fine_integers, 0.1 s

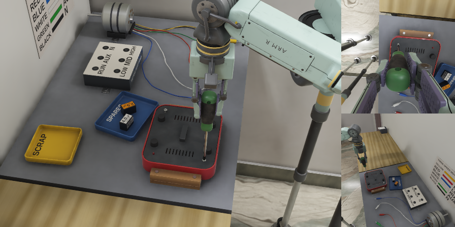R 518 159 222, 0 0 -100, 98 -18 0, 31. Base. Camera 659 885 886, -6 -73 -68, -100 8 0
51772,15873,22204,-24135,-20087,-7,3074,0,0,0

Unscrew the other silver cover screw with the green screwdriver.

51771,15874,22304,-24568,-19556,-7,16,-4,27,0
